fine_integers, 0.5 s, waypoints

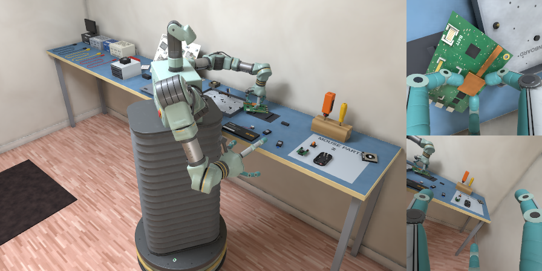R 177 -487 1099, 88 47 -8, 47 -88 -4, 142, tips 0 -82 147, 71 41 147, -71 41 147. L 566 305 841, -10 16 -98, -69 70 18, 37, tips 0 27 132, 23 -14 131, -23 -13 132. Base. Camera -260 -1373 1788, 24 81 -53, 96 -29 -1
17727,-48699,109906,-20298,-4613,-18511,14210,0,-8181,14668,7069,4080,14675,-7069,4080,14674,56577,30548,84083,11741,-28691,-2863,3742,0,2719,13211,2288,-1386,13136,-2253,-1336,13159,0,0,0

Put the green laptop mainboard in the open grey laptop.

17720,-48687,109914,-20297,-4612,-18510,14210,0,-8180,14669,7068,4079,14675,-7068,4079,14675,56598,30371,87565,12023,-28967,-445,2258,0,1442,12601,642,-346,12078,-601,-342,12105,4,-3,-2
